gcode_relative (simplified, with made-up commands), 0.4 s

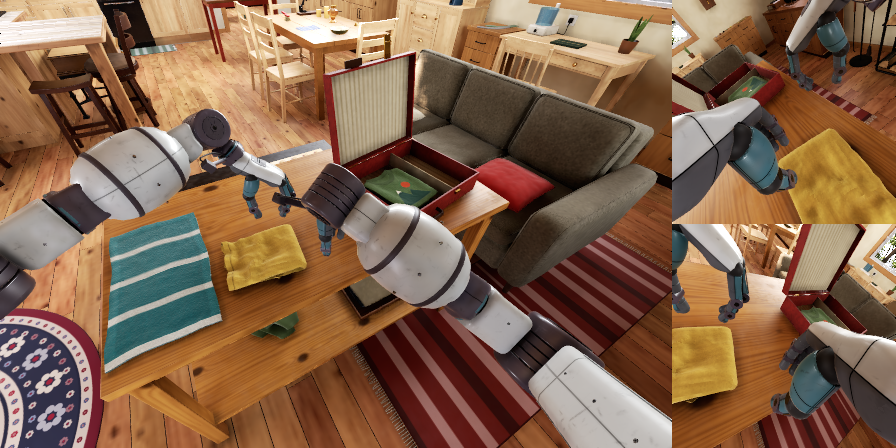R 669 11 920, -5 9 -99, 95 -30 -7, 45, tips 21 25 153, 30 90 155, 6 91 155. L 774 178 922, -12 4 -99, -28 96 7, 45, tips 21 -25 153, 30 -90 155, 6 -90 155. Base. Head 0 45. Camera 195 0 1449, 71 0 -71, 0 -100 0

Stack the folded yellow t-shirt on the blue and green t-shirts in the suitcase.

T1 G91 G1 X10.2 Y45.1 Z-18.2 A0.5 B-0.4 C-9.5 S45.2
T2 G91 G1 X19.5 Y-10.5 Z-20.4 A-0.1 B0.3 C1.4 S44.8
